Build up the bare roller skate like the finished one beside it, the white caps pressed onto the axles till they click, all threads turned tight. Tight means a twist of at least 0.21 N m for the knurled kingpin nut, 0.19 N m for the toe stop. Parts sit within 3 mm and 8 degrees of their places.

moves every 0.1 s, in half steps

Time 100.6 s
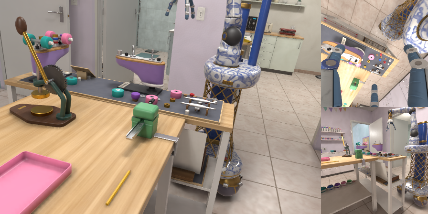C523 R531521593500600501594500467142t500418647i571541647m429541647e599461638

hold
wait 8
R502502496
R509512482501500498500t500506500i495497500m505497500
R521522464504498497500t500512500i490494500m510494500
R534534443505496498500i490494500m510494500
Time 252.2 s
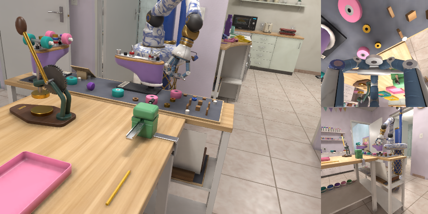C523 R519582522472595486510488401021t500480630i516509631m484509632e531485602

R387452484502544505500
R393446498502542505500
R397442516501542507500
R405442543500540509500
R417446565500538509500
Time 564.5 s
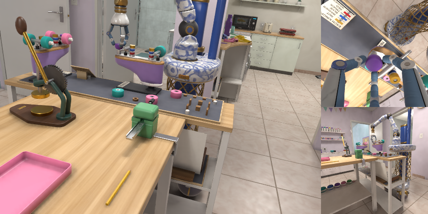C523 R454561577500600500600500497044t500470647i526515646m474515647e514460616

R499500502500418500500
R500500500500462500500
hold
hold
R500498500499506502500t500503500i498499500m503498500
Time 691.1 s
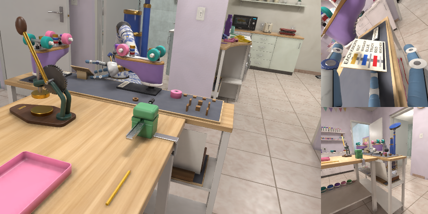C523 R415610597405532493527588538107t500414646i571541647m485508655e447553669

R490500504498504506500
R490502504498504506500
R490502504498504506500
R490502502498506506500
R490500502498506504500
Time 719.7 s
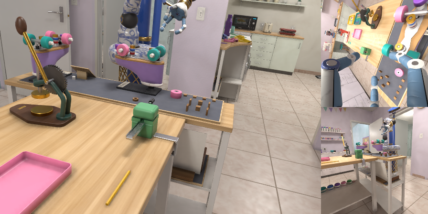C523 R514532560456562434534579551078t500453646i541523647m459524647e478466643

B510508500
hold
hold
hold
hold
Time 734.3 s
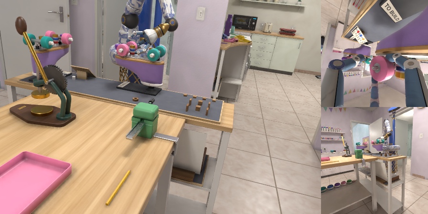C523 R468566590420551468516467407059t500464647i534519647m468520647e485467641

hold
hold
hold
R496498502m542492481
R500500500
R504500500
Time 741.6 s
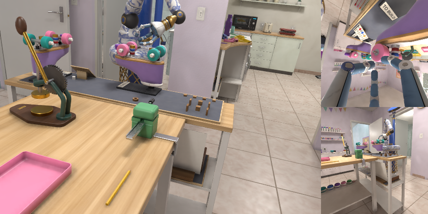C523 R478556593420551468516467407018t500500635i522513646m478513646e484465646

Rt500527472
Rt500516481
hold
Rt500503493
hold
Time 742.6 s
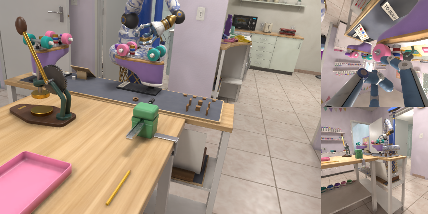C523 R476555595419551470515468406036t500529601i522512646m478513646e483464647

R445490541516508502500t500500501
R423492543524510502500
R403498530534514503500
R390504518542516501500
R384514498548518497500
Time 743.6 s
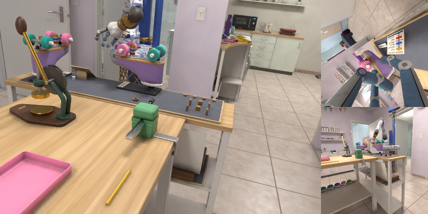C523 R423563595428560535493544411036t500529602i522512646m478513646e464468630

R411562434545512465500
R423572431541512463500
R433580429535510461500
R441584431529508460500
R449584441523506462500
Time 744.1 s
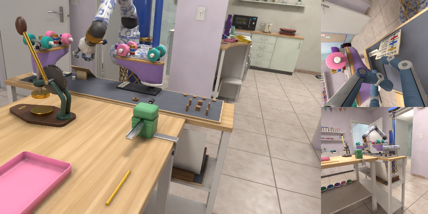C523 R403583578457561566506575434036t500529602i522512646m478513646e445498602

R457582455517506468500
R466572477510506474500
R474558496506504482500
R482540508504500490500
R490524510
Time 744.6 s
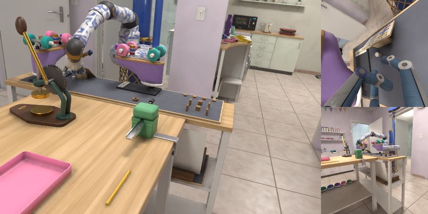C523 R395600573474561575520579442036t500529602i521512646m478513646e433524595

R496512508500500498500
R498506506
hold
hold
hold
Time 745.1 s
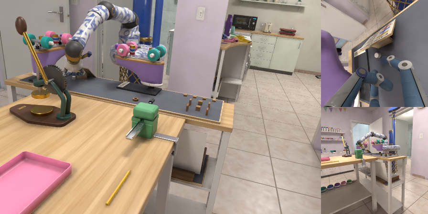C523 R394602575474561575521579442036t500529602i522512646m478513646e432524595

hold
hold
hold
R496514518
R491528536
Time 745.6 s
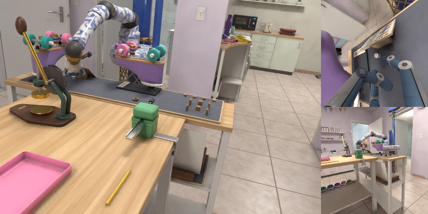C523 R394604576474561575521579442036t500529602i522512646m478513646e432523595

R489532542
R489530538
R490522528
R492514518
R496508510
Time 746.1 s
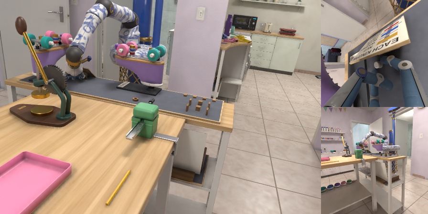C523 R391611585474561575521579442036t500529602i521512646m478513646e430520597

R498504506498500502500
R500502504
R500500500500500500500
hold
hold
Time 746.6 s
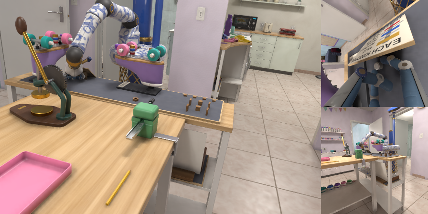C523 R391611586474562574520579442036t500529602i522512646m478513646e430520597

hold
hold
hold
Ri497498500m504498500
Ri495497501m505497501
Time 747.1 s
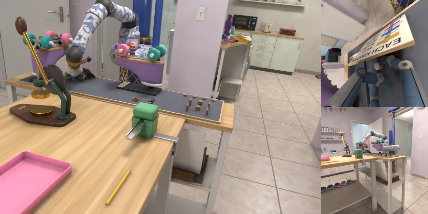C523 R391611586474562574520579442036t500529602i521512646m479512646e430520597

hold
Ri495497501m505497501
Ri494497499m506497499
Ri495497499m505497499
Ri494497499m505497499
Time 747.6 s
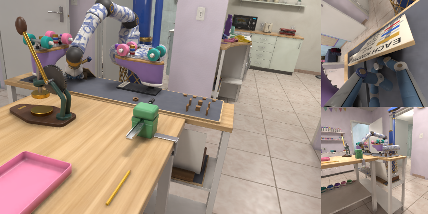C523 R391611586474562574520579442026t500529602i515508647m485508647e430520597

Ri492497498m507496498
Ri491497497m508497498
Ri489498496m510498497
Ri488499495m512499496
Ri488500495m513500495
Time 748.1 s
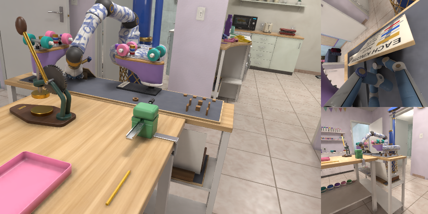C523 R391611586474562574520579442024t500529602i514506648m485506648e430520597

hold
R502498498
R504488490
R508476476
R517462460498500502500
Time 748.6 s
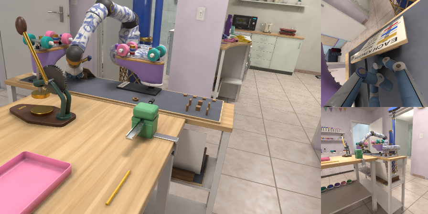C523 R392609583474562574520579442024t500529602i514507648m486507648e430520596

R525446452496498506500
R537422469492496518500
R546400497485494530500
R555396533477492538500
R559402557473490540500
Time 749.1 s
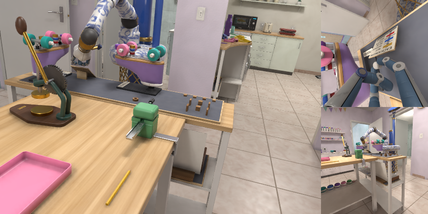C523 R402587579457563565508574433024t500529602i514507648m486507648e445498602

R563410571467490541500e576364591
R569418575463490541500
R581430575457488539500
R593444572453488537500
R605460564449486533500
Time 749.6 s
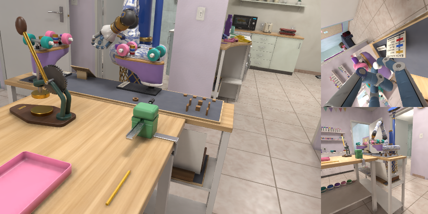C523 R423566598427560532494542409024t500529602i514507648m486507648e465467631

R615478554447484529500
R621496540446484521500
R622510526446482515500
R614520510448480509500
R602526496452478501500
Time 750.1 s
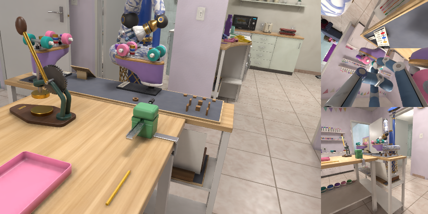C523 R454565605415551488509491401024t500529602i514507648m486507648e480464645

R580526487460478497500
R558520483468480493500
R538516483480484494500
R524512488488490496500
R514506492492494496500
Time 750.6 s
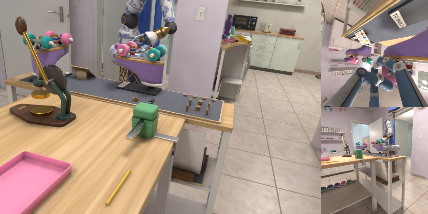C523 R470570601421547461523464409024t500529602i514507648m486507648e489467645

R506502494496496498500
hold
hold
R500500500
hold
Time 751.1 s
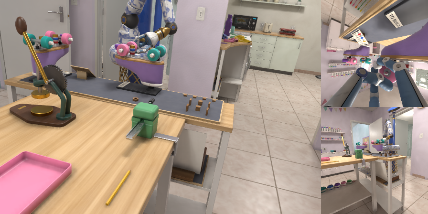C523 R470570600422547459524463411024t500529602i514507648m486507648e490468645

hold
hold
hold
hold
hold
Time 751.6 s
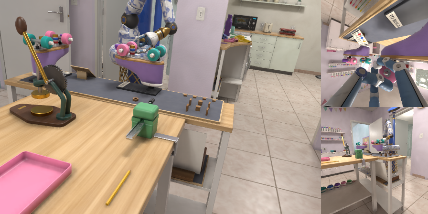C523 R471570600422547459524463411024t500529602i514507648m486507648e490468645

R508486500500502500500
R516474498498504500500
R514476496
R508484494498502502500
R500492494
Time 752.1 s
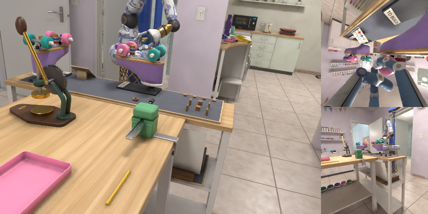C523 R473565599421546460523462411024t500529602i514507648m486507648e489466647

R498498494
hold
hold
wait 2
R500498498
R500498494
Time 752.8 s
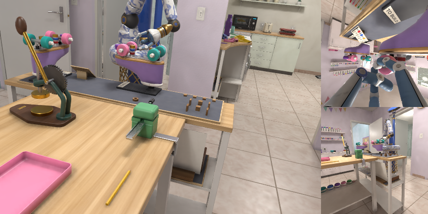C523 R473565598421546460523461411024t500529602i514507648m486507648e489466647

R498500494
R498500496
R498500496
R498500494
R498500494
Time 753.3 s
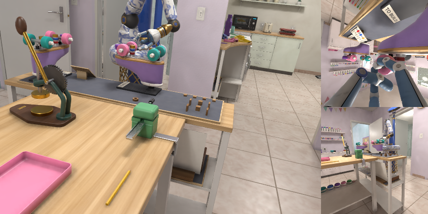C523 R473565597421546460523461411024t500529602i514507648m486507648e489467646

R498500496
R498500496
R498500494
R496500492
R498500492
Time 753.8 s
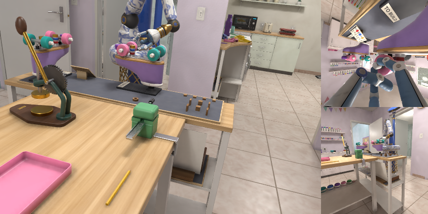C523 R472565595421546460523461411024t500529602i514507648m486507648e488467645

R498498494
R498498496
R498500496i497500498
R500500496i495500497
R500500496i493500497
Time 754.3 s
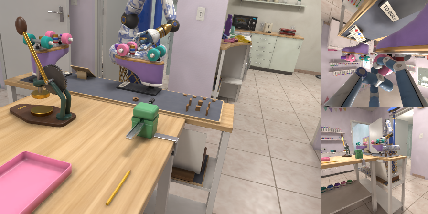C523 R472565594421546460522461410024t500529602i515507647m487507648e488467645

R500500496i490500496m510499496
R500500496i487500495m508500496
Ri487501496m508500497
hold
hold
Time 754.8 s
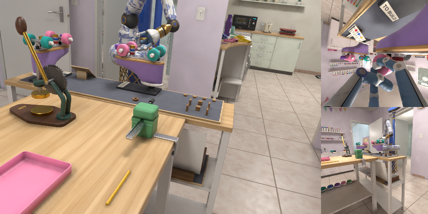C523 R472565593421546460522461411024t500529602i513507647m485507648e488467645

hold
hold
hold
R500500496
hold
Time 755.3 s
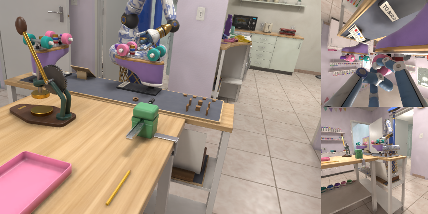C523 R472565593421546460522461410023t500529602i513506647m485506648e488467645

hold
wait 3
R500498500
R500498502
R502500504
R502500504500500498500
